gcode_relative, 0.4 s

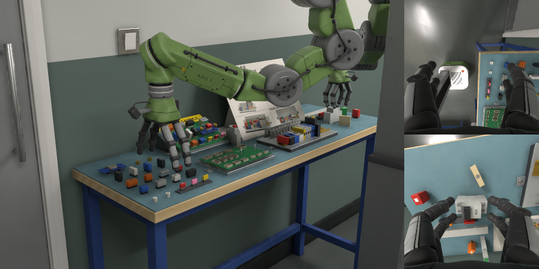R 442 -574 88, 0 0 -100, 11 99 0, 61, tips 18 -39 147, 18 39 147, -18 39 146, -18 -39 147. L 279 517 164, 0 0 -100, 100 -4 0, 126, tips 18 74 147, 18 -74 147, -18 -74 147, -18 74 147. Base. Camera -567 1185 545, 69 -66 -29, -69 -72 -1

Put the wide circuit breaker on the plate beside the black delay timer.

T1 G91 G1 X-0.1 Y0.6 Z-18.8 A0.0 B0.0 C0.0 S61.7
